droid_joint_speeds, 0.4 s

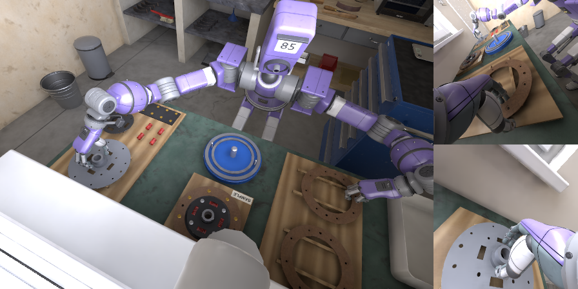R joints 122 40 -33 46 41 -81 5, 726 -463 50, 0 0 -100, 96 -28 0, 52, tips 15 14 124, 24 80 125, 6 80 125, -10 40 66. L joints 111 83 -50 79 117 -101 -71, 458 460 30, -2 6 -100, -25 97 6, 42, tips 15 -18 124, 24 -75 125, 7 -76 125, -10 -40 66. Torso joints 177. Base. Camera 960 51 730, -57 -17 -80, -39 92 7

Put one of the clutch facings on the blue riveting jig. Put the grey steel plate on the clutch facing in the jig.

[0.00, 0.00, 0.00, 0.00, 0.00, 0.00, 0.00, 0.55, 0.000, 0.013, 0.000, 0.000, -0.011, 0.000, 0.000, -0.015, -0.001, 0.000, 0.000, 0.000, 0.00, 0.00, 0.00, 0.00, 0.00, 0.00, 0.00, 0.64, 0.000, -0.013, 0.000, 0.000, 0.011, 0.000, 0.000, 0.010, 0.000, 0.000, 0.000, 0.000, 0.000, 0.000, 0.000, 0.000]
